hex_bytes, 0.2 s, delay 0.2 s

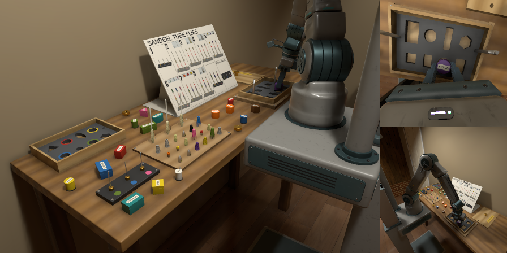R 367 430 1221, -19 98 9, 39 -1 92, 34. Base. Camera 480, -1 46 89, 100 3 0

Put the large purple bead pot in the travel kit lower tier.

7F47FB841800800800FFB800800800
